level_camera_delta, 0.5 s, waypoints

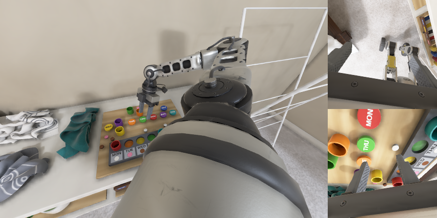R -98 397 392, -24 94 -25, 70 -1 -72, 52. L -403 187 -199, 0 100 0, 40 0 91, 110. Base. Head -66 43. Camera 492, 0 68 73, 100 0 0

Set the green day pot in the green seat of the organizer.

R400522587501507501500 L500500500 B500500500 E501500
